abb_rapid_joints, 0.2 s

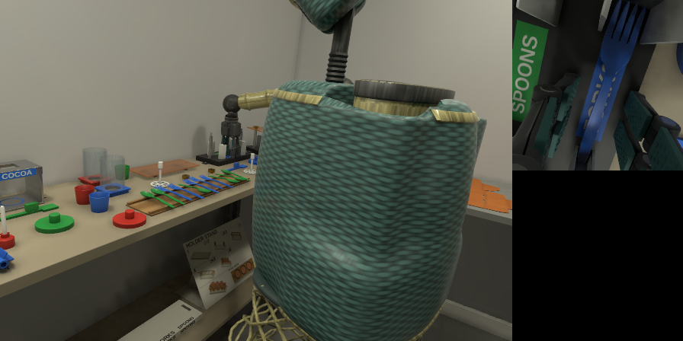R joints 114 44 59 93 -76 -77 116, 815 -278 41, 2 -5 -100, -96 -30 0, 46. Torso joints 538. Base. Camera -468 664 404, 73 -63 -26, -63 -77 10
MoveAbsJ [113.7,43.6,59.2,92.8,-76.1,-77.1,116.1], vmax, fine, tool0;
g_MoveTo 46.1;
Set_torso [538.4];
Set_base [0.0,0.0,0.0];

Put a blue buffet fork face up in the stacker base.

MoveAbsJ [113.9,43.6,59.2,92.9,-76.1,-77.2,116.0], vmax, fine, tool0;
g_MoveTo 46.3;
